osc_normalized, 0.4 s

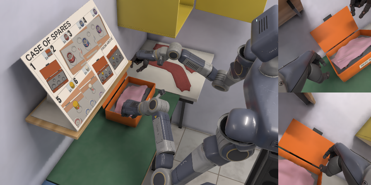R 621 -277 192, 44 13 -89, 90 -2 44, 12, tips 15 28 124, 15 66 125, 6 43 74, -10 40 66, -21 39 59. L 543 -22 118, 25 -14 -96, -96 12 -26, 12, tips 15 -28 124, 15 -66 125, 7 -44 74, -10 -40 66, -21 -39 59. Base. Camera 152 847 1132, 27 -69 -68, -93 -38 1

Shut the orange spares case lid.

[0.450, 0.144, 0.290, -0.134, -0.066, -0.044, 0.76, 0.000, 0.000, 0.000, 0.000, 0.000, 0.000, 0.000, 0.000, 0.000, 0.000, 0.000, 0.000, 0.000, 0.000, 0.000, -0.182, 0.513, 0.002, 0.168, 0.254, -0.136, 0.76, 0.000, 0.000, 0.000, 0.000, 0.000, 0.000, 0.000, 0.000, 0.000, 0.000, 0.000, 0.000, 0.000, 0.000, 0.000, 0.000, 0.000, 0.000]
